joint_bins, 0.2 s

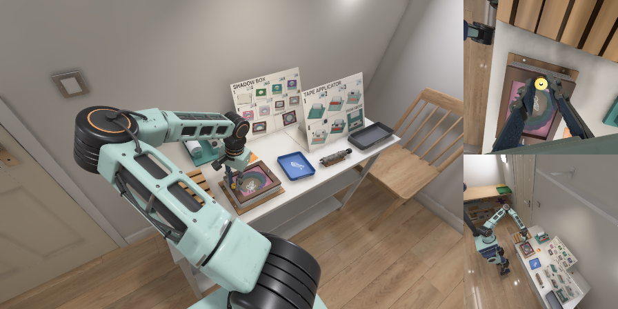R joints -32 70 -71 117 -101 -65 160, 424 -151 93, -1 1 -100, 86 52 0, 24. Torso joints 429. Base. Head -29 46. Camera -10 96 767, 61 -33 -72, -48 -88 0

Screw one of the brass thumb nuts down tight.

128 129 128 128 129 127 143 22 128 128 128 128 128 128
